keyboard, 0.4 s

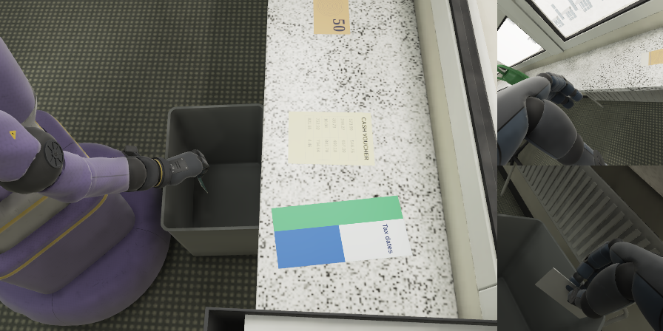R -168 946 415, 17 98 7, 88 -18 43, 0, tips 17 33 105, 26 43 106, 7 43 106. L -201 410 725, 0 100 0, -74 0 -67, 83, tips 17 11 104, 26 -92 107, 7 -92 107. Camera 1417, -4 91 41, 100 4 0

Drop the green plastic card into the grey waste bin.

R> a1 f16 s1 thumb 0 -1 1 index 0 -1 0 L> f16
